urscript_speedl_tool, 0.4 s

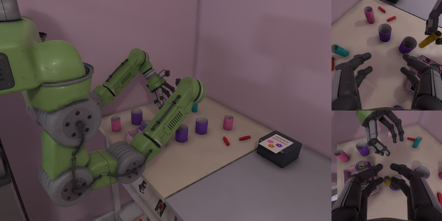R 39 503 944, -18 67 72, 97 -1 25, 15, tips 18 -15 147, 18 16 147, -18 18 147, -18 -16 147. L 25 535 1070, 58 77 -27, -41 -1 -91, 70, tips 18 43 146, 18 -43 146, -18 -43 147, -18 43 146. Base. Camera 654, 0 47 88, 100 -1 0

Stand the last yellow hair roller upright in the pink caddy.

speedl(in_tool([0.042, -0.204, 0.050, -0.15, 0.00, 0.14]), a=5) # right
rq_move(224) # right
set_thumb([0.000, 0.000, 0.000]) # right
set_index([0.000, 0.000, 0.000]) # right
set_middle([0.000, -0.003, -0.001]) # right
set_ring([0.000, 0.003, -0.002]) # right
speedl(in_tool([0.068, -0.219, 0.059, 0.32, 0.00, -0.37]), a=5) # left
rq_move(113) # left
set_thumb([0.000, 0.000, 0.000]) # left
set_index([0.000, 0.000, 0.000]) # left
set_middle([0.000, 0.000, 0.000]) # left
set_ring([0.000, 0.000, 0.000]) # left
set_base([0.000, 0.000, 0.000])
